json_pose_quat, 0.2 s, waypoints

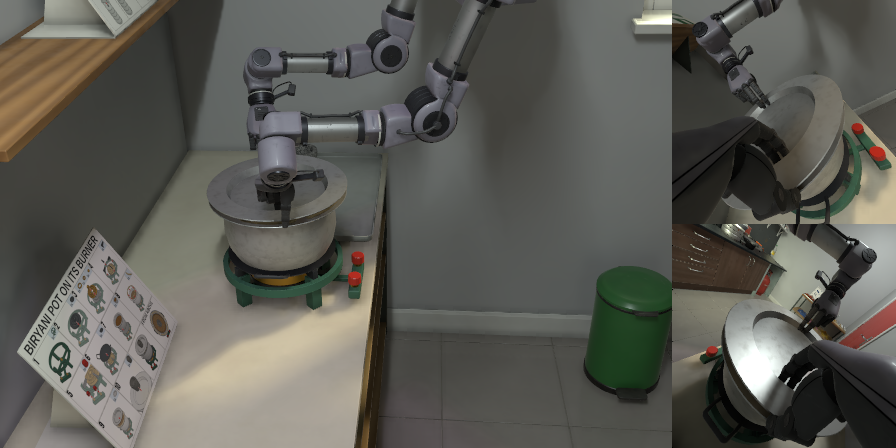R 456 -140 277, 2 6 -100, 2 100 6, 42, tips 15 20 124, 23 76 125, 5 77 126, -12 43 56, -28 40 51. L 461 137 276, 1 -6 -100, 1 100 -6, 41, tips 15 -23 124, 23 -80 125, 5 -78 125, -12 -43 56, -28 -40 51. Base. Camera 580 1617 1122, -13 -85 -51, -98 18 -4
{"right": {"position": [0.456, -0.140, 0.277], "rotation": [0.010, 0.010, 1.000, 0.028], "gripper": 0.042, "thumb": [0.015, 0.020, 0.124], "index": [0.023, 0.076, 0.125], "middle": [0.005, 0.077, 0.126], "ring": [-0.012, 0.043, 0.056], "little": [-0.028, 0.040, 0.051]}, "left": {"position": [0.461, 0.137, 0.276], "rotation": [0.008, 0.007, 1.000, -0.029], "gripper": 0.041, "thumb": [0.015, -0.023, 0.124], "index": [0.023, -0.080, 0.125], "middle": [0.005, -0.078, 0.125], "ring": [-0.012, -0.043, 0.056], "little": [-0.028, -0.040, 0.051]}, "base": [0.000, 0.000, 0.000]}

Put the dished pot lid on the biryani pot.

{"right": {"position": [0.456, -0.141, 0.274], "rotation": [0.011, 0.010, 1.000, 0.024], "gripper": 0.028, "thumb": [0.015, 0.022, 0.124], "index": [0.023, 0.075, 0.125], "middle": [0.005, 0.076, 0.125], "little": [-0.027, 0.040, 0.051]}, "left": {"position": [0.462, 0.137, 0.274], "rotation": [0.008, 0.007, 1.000, -0.025], "gripper": 0.028, "thumb": [0.015, -0.025, 0.124], "index": [0.023, -0.079, 0.125], "middle": [0.005, -0.077, 0.124]}}
